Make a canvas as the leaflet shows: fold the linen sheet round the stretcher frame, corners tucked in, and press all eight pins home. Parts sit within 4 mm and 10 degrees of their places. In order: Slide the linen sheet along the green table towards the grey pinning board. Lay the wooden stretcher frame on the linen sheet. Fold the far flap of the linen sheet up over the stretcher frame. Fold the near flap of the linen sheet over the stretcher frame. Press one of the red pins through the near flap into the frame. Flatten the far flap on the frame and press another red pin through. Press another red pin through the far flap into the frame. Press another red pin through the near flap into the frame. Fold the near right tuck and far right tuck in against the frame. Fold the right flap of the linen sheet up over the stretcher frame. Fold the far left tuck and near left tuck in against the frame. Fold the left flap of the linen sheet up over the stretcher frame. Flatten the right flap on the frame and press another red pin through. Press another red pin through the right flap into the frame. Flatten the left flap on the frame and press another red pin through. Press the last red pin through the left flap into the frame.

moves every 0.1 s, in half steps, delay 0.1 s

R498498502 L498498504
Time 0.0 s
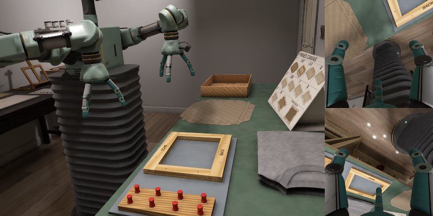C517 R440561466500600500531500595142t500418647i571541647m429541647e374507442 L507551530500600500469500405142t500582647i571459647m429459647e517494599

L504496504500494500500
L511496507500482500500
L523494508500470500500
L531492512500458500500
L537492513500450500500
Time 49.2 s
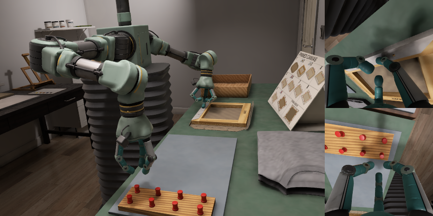C517 R477589403500600500424500565026t500479646i518511646m482510647e417513438 L543602577483596478533526591010t500500647i517490608m483490608e546557658

hold
R498508500 Lt500514506
hold
Lt500513507
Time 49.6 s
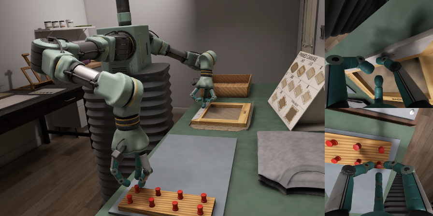C517 R475595401500600500424500565026t500479646i518511646m482510647e418514437 L543602576483596478533526591010t500500646i517490608m483490608e546557658

Lt500513507
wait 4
R502496504
hold
hold
hold
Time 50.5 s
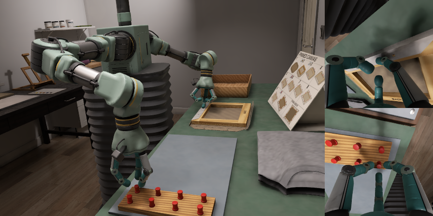C517 R475595401500600500424500565026t500479646i518511646m482510647e418514437 L543602577483596478533526591010t500500646i517490608m483490608e546557658

R500498502 Lt500513507
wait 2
R500510506
R499522510t500504500i497498500m504498500
R499532512t500505500i496498500
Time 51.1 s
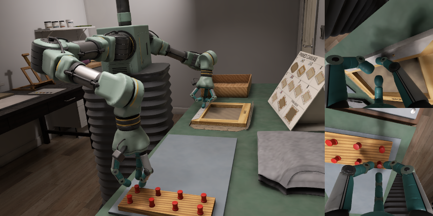C517 R475596401500600500424500565025t500480646i518510646m483510647e419514437 L543602577483596478533526591010t500499646i517490608m483490608e546557658

R499532508i496498500m504498500
R500524504t500505500i496498500m504497500 Lt500514506
Rt500505500i496497500m504497500
Rt500505500i496497500m504497500
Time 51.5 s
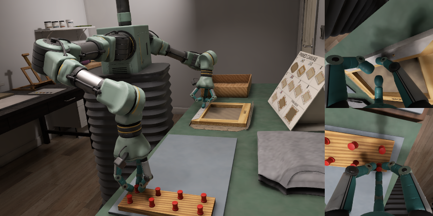C517 R475601402500600500424500565013t500486647i513508647m488507647e420515437 L543602577483596478533526591010t500499646i517490608m483490608e546557658

R498498502i496497500m504498500
Rt500505497i493496495m508496495
Rt500511493i485491490m515492490
Rt500516490i479488485m521489485
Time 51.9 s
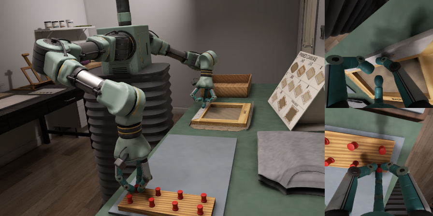C517 R475601402500600500424500565008t500488646i511506646m490505646e420515437 L543602577483596478533526591010t500500646i517490608m483490608e546557658

Ri481489486m519489486
Ri481489487
Rt500514492
R500494502m519490487
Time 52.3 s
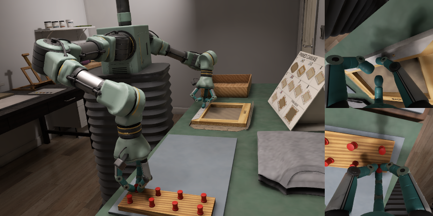C517 R475601402500600500424500565007t500489645i510506645m490505645e420515437 L543602577483596478533526591010t500500646i517490608m483490608e546557658

R500478502
R500458506
R510436521e480492507
R521424547e480494507
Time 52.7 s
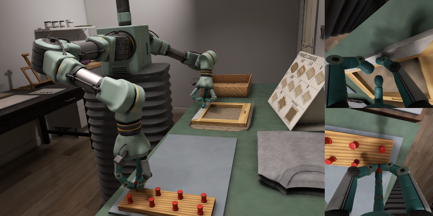C517 R475598402500600500424500565007t500489645i510506645m490505645e419514437 L543602577483596478533526591010t500500646i517490608m483490608e546557658

R540434581500498500500e488496505
R554452610
R565470630
R570480637
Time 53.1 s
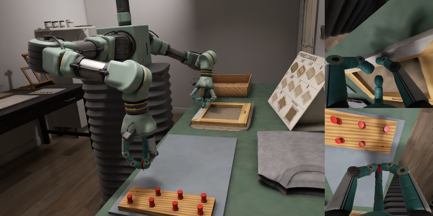C517 R481589414500600500424500564007t500489645i510506645m490505645e416513438 L543602577483596478533526591010t500500646i517490608m483490608e546557658

R570482641
R568484644
R566486644
R564488646
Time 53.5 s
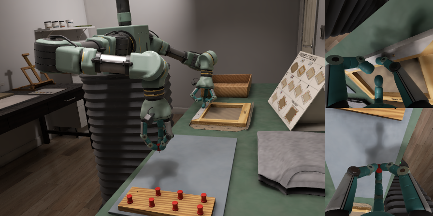C517 R493586438500600499423500564007t500489645i510506645m490505645e424514436 L543602577483596478533526591010t500500646i517490608m483490608e546557658

R560490646 Lt500513507
R557492648
R555496649
R553498651e634522489
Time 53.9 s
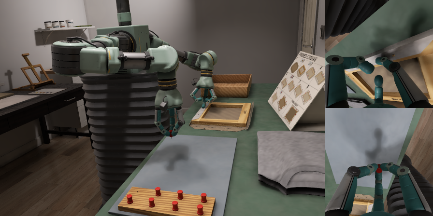C517 R502585460500600499423500564007t500489645i510506645m490505645e439517433 L543602577483596478533526591011t500499646i517490608m483490608e546557658

R551500651e650520497
R549502651 Lt500514506
R549502649
R549502649 Lt500514506
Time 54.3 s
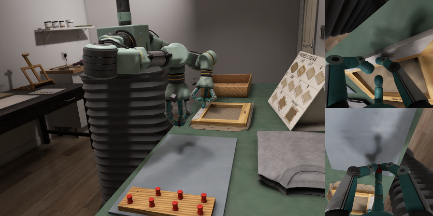C517 R509585480500600500423500564007t500489645i510506645m490505645e456519432 L543602577483596478533526591010t500499646i517490608m483490608e546557658

R551502651
R549502651
R551502653
R549500651
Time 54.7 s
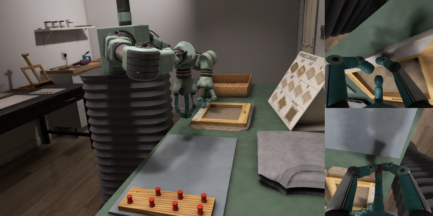C517 R518586506500600499423500564007t500489645i510506645m490505645e491525442 L543602577483596478533526591010t500499646i517490608m483490608e546557658

R551500651
R549500651e647522622
R549502651i482488488e634520631
R549504649e618518636
